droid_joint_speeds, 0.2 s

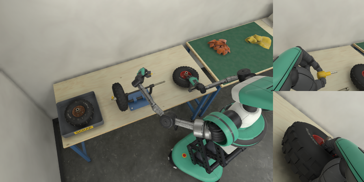R joints 58 39 -99 94 -8 -70 110, 540 -167 56, 39 -12 -91, 88 -26 41, 75, tips 17 1 126, 20 93 126, 4 89 125, -12 94 121, -27 93 108. L joints 63 32 -22 54 85 -73 -4, 654 236 361, -6 -68 -73, -96 24 -14, 5, tips 15 -32 124, 16 -59 126, 6 -45 63, -10 -43 55, -22 -42 50. Torso joints 348. Base. Camera -38 780 1462, 47 -28 -84, -55 -84 -2

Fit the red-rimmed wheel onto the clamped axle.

[0.45, 0.31, 0.13, 0.20, 1.18, 0.49, -0.70, 0.37, -0.005, 0.000, -0.005, 0.000, 0.000, 0.000, 0.000, 0.000, 0.000, 0.000, 0.000, 0.000, 0.000, 0.006, 0.001, 0.01, -0.01, 0.00, -0.03, 0.00, 0.00, -0.02, 1.00, 0.000, 0.000, 0.000, 0.000, 0.000, 0.000, 0.000, 0.000, 0.000, 0.000, 0.000, 0.000, 0.000, 0.000, 0.000, 0.000, 0.000, 0.000, 0.00]
